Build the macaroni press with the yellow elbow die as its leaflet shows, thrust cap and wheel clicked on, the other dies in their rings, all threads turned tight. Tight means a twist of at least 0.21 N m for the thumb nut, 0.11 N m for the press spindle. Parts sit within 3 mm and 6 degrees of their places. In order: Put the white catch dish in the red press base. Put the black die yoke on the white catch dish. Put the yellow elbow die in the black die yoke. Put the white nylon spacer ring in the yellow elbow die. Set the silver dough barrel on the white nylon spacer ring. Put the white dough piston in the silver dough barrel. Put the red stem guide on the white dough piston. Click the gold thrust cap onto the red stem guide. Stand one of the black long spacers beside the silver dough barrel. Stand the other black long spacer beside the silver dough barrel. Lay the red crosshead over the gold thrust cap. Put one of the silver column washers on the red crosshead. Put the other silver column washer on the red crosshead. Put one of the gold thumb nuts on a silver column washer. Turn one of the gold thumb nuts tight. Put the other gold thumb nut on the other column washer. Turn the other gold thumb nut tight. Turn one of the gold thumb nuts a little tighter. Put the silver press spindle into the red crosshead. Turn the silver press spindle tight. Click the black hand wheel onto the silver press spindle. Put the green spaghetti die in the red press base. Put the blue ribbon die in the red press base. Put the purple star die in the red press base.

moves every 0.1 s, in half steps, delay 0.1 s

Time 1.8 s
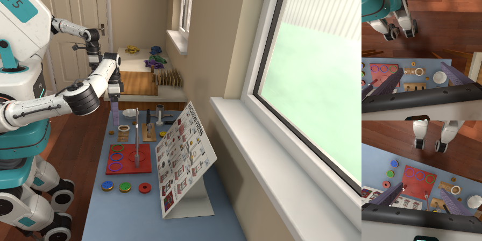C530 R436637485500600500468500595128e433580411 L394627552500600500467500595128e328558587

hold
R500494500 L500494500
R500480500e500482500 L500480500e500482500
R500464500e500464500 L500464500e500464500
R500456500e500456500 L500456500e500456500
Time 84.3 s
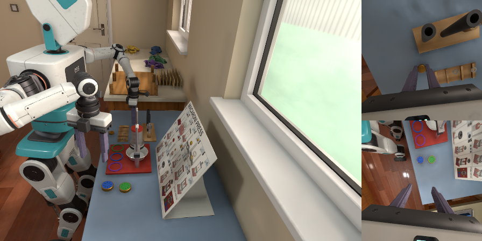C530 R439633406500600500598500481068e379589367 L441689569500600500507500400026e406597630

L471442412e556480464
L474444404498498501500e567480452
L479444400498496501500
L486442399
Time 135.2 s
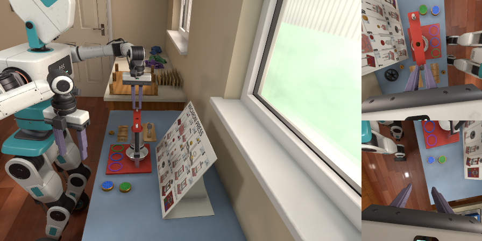C530 R421633407500600500598500480068e360589368 L458634505500600500401500484018e426578572

L500516500
hold
L500502500
hold
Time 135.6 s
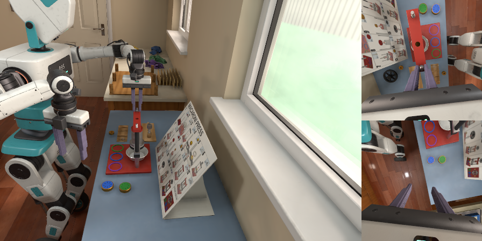C530 R421633407500600500598500480068e360589368 L459636505500600500401500484018e426579572

hold
L500500500502500499510
hold
L500500500500500500500
hold
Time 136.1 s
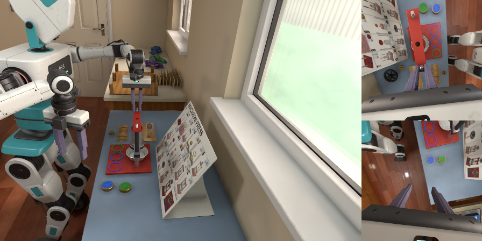C530 R421633407500600500598500480068e360589368 L459636505500600501401500484018e426579572

hold
hold
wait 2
R503508519500502500500 L498480501
R505516540500506500500 L498460507
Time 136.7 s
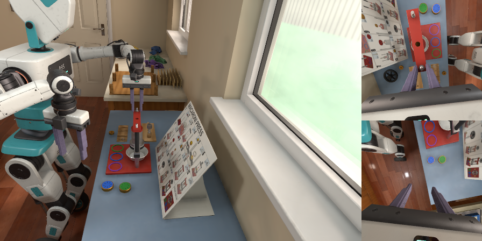C530 R421634407500600500598500480068e361589368 L458636505500600500401500484028e426579572

R508526569500512500500 L488458529500496500500
R512536595500518500492 L472470557500492500500
R515544611500522500500 L460488589500488500500
R516546618500524500484 L449502611500484500500
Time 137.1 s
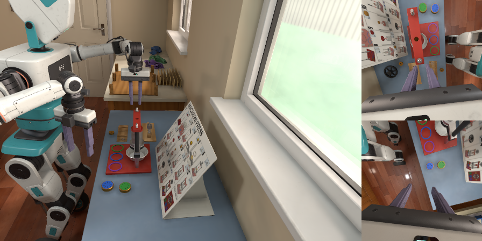C530 R423640424500600499595500469068e375587372 L454628514501600500402501480028e423576585

R517544619502528499500e598492545 L444510620500480503500
R516544618502530499491e599488558 L443510621500478503500
R516546618503530500500 L443510621501476502500
R516546618502532499492 L443510621501476502500
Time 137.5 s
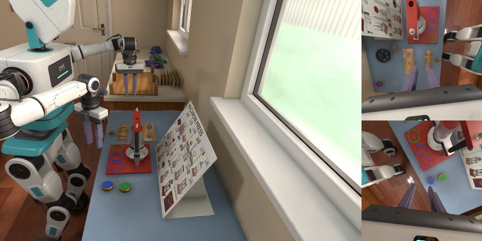C530 R426651450500600499587500450043e398586385 L442630540501600500406501465028e411580611

R517546619502532499500 L443510621500476503500
R518546618502532499494 L443510621500478503500e400518592
R518546618502532499500 L445510615503480503500e397514579
R517544616503532497500 L450508605503484503500
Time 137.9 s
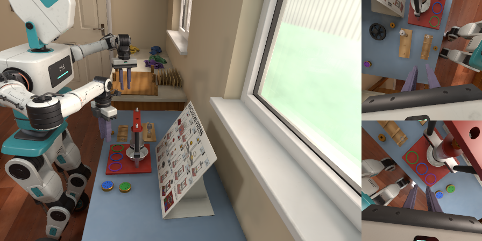C530 R430661476499600499572500431029e416589407 L430632566501600499414501449028e389583632

R517546616503530497500 L462506579501490502500
R518548618502530499500 L476504552501494502500
R519558612502526499500 L488504526
R518566605502522499500 L496502508
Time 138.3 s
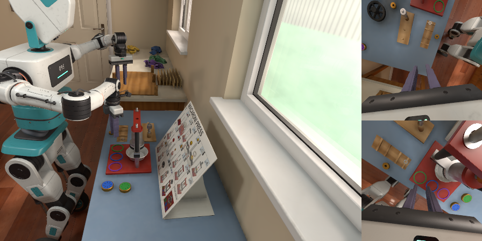C530 R433671502499600499555500416029e425596432 L423633582501600500418500443028e377586638

R516570594502520499500
R513568583502516499500
R512552563503510497500
R509534539502506496500
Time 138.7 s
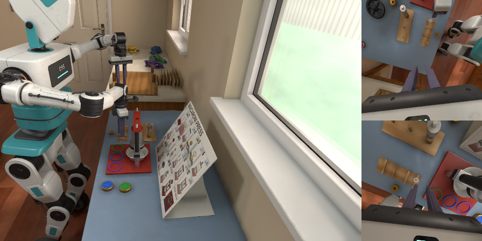C530 R435686522498600499543500410029e425605451 L422633582500600500418500443028e377586638

R509516516
hold
hold
hold
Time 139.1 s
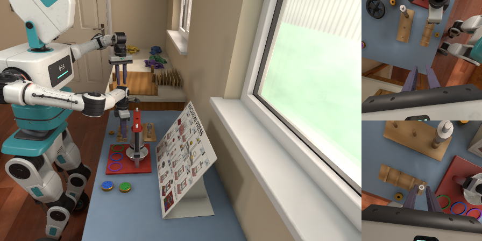C530 R436689526500600500541500409029e425606453 L422633582500600500418500443028e377586638

hold
hold
R503500500
hold
hold
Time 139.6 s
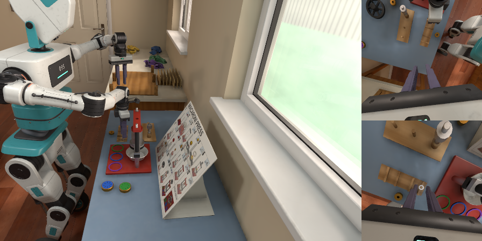C530 R436689526500600500541500409029e425606453 L422633582500600500418500443028e377586638

hold
R496512498
R493524498
R493528498
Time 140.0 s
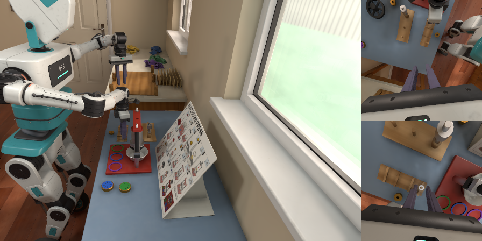C530 R436692525500600500541500409029e425607453 L422633582500600500418500443028e377586638

R494524500501500502471
R497514500
hold
hold
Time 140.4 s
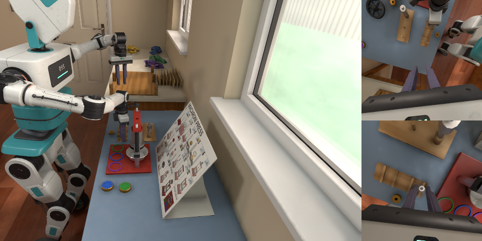C530 R435695525499600500541501409023e424609453 L422633582500600500418500443028e377586638

hold
hold
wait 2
R500482497
R501460489
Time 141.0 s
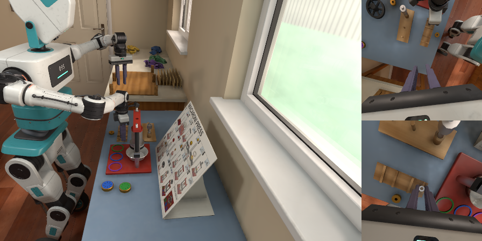C530 R435694525500600500541501409018e424609452 L422633582500600500418500443028e377586638

R501436467
R502422446
R506416432
R509414424
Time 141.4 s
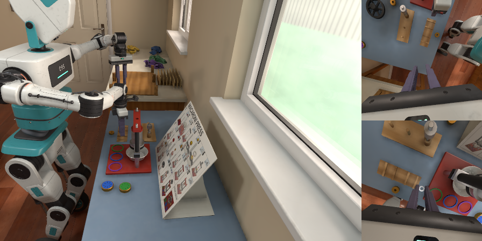C530 R436678515500600501541501409018e426599440 L422633582500600500418500443028e377586638

R515412422
R518412422
R522414424
R526414426e481452443
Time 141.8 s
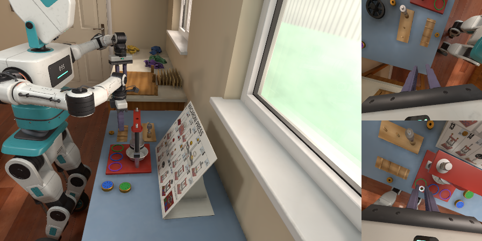C530 R440658498500600501541501409018e423589424 L422633582500600500418500443028e377586638

R533412428e479452450
R537412429
R541414431
R547420432
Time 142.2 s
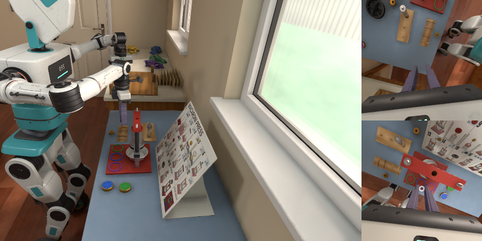C530 R448639482500600501541501409018e418580413 L422633582500600500418500443028e377586638

R556438429
R561460430
R554482444
R540496464
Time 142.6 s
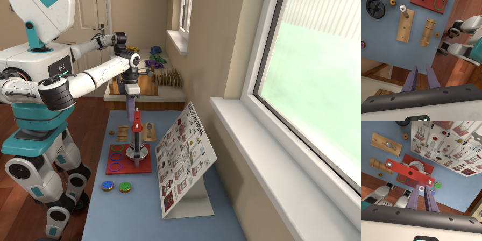C530 R460629468499600501541502409018e416577409 L422633582500600500418500443028e377586638

R520502483
hold
hold
hold
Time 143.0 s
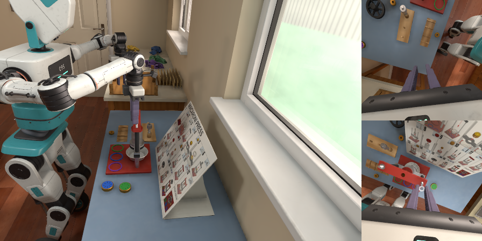C530 R463629466500600500541501409018e416577409 L422633582500600500418500443028e377586638

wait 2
R508506504
R514514507
R511518507
R507518502500500500500
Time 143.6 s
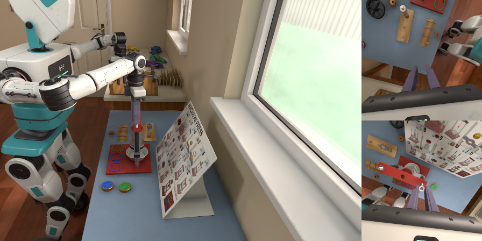C530 R465631467499600500541501409018e417578410 L422633582500600500418500443028e377586638

R503516500
R500518500
R500518500
R500516500
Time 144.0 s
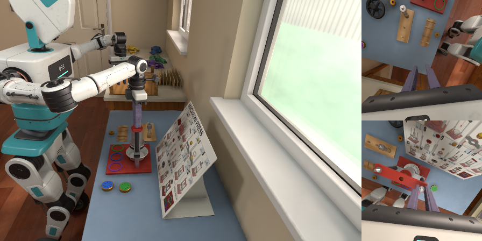C530 R465635467499600501541501409019e417580410 L422633582500600500418500443028e377586638

hold
R500502500
hold
hold
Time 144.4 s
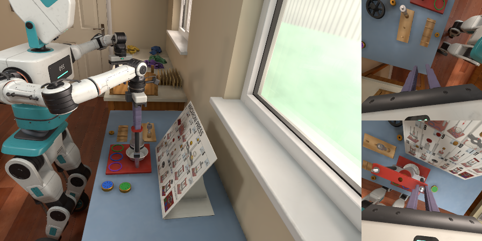C530 R465637467499600501541501409019e417581410 L422633582500600500418500443028e377586638

R500502500500500500510
hold
hold
hold
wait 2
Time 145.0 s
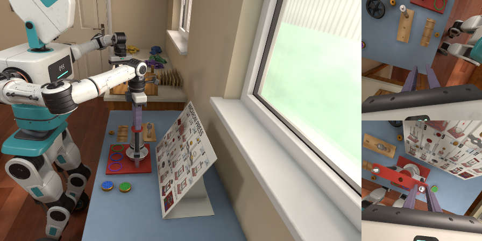C530 R465637467500600501541501409029e417581410 L422633582500600500418500443028e377586638

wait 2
R499480498 L498514488500496500500
R497458497 L497530474500490500504
R487448485500502500500 L494552458500480500500
R470456468500506500500 L490572445500470500511
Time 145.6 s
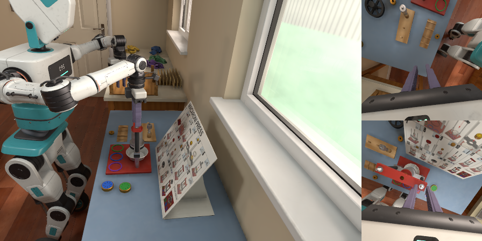C530 R464629465499600500541501409029e416577409 L422640577500600500423500436028e380588637

R448478439500510500500 L487584432500462500500
R428502417501516502500 L486590428499456498519e550520476
R416514406501520502500 L486592425499454498500e556522471
R412518402498522501500 L486592425499452498500
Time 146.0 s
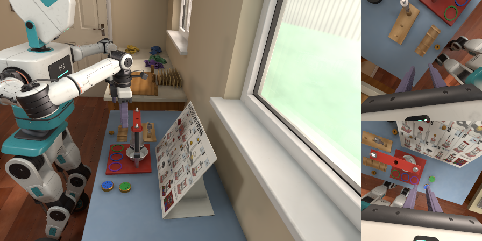C530 R449628449500600501530501405029e403579391 L419660561500600501446500416047e392592631

R411518400498524501500 L488592427499452498500
R411516400500524503500e391518424 L488590429497454500500
R414516405500522503500 L487586432497460500500
R421516412498518501500 L488576439499466498503
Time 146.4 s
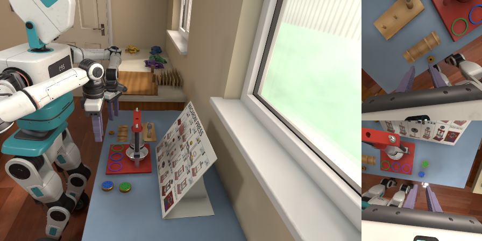C530 R430632427501600501513501401029e380584374 L416680546499600500478500403047e405603619

R439512434498512501500 L494556455500478500500
R461508457500506503500 L495536473500488500500
R483504480 L500516487499494498500
L500504497
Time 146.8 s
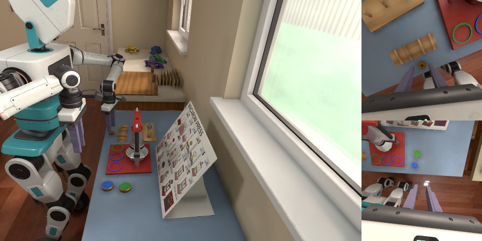C530 R421633417500600501508501400029e366587369 L415689539500600500489500401050e409609612

R498500501498500501500
hold
L500500500
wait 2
L500518500500504500500
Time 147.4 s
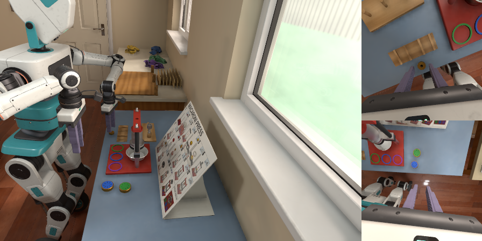C530 R421633417500600500508500400029e367587369 L415688539500600500489500401050e409609613

L498536501500506500500
L498538501500504500500e499512496
L500530500500502500460
L500518500500500500460
